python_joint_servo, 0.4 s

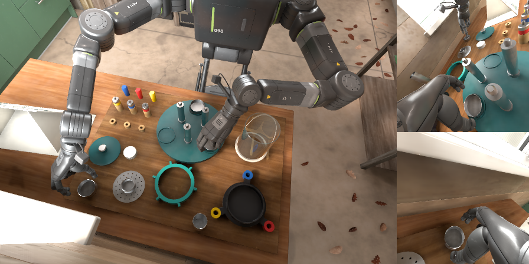R joints 104 34 -116 50 79 -47 77, 748 -374 61, 20 21 -96, 71 -70 0, 75, tips 15 2 124, 24 92 126, 6 92 125, -10 40 66, -21 39 60. L joints 88 30 -78 106 60 -71 40, 513 13 84, 1 2 -100, -80 60 0, 73, tips 15 -2 124, 24 -91 125, 6 -91 125, -10 -40 66, -22 -39 60. Torso joints 207. Base. Camera 828 25 755, -44 -8 -89, -21 98 1
right.servo_j([1.819, 0.599, -2.022, 0.864, 1.371, -0.816, 1.345])
right.gripper.move(0.075)
right.move_thumb(0.015, 0.002, 0.124)
right.move_index(0.024, 0.092, 0.126)
right.move_middle(0.006, 0.092, 0.125)
right.move_ring(-0.010, 0.040, 0.066)
right.move_little(-0.021, 0.039, 0.060)
left.servo_j([1.532, 0.521, -1.364, 1.854, 1.048, -1.232, 0.696])
left.gripper.move(0.073)
left.move_thumb(0.015, -0.002, 0.124)
left.move_index(0.024, -0.091, 0.125)
left.move_middle(0.006, -0.091, 0.125)
left.move_ring(-0.010, -0.040, 0.066)
left.move_little(-0.022, -0.039, 0.060)
torso.move(0.207)
base.move(0.000, 0.000, 0.000)

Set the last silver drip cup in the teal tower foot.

right.servo_j([1.938, 0.648, -2.029, 0.962, 1.362, -0.873, 1.367])
right.move_index(0.024, 0.092, 0.125)
right.move_middle(0.006, 0.091, 0.125)
left.servo_j([1.630, 0.525, -1.334, 1.894, 1.106, -1.290, 0.719])
left.move_thumb(0.015, -0.003, 0.124)
left.move_ring(-0.010, -0.040, 0.065)
left.move_little(-0.021, -0.039, 0.060)
torso.move(0.179)
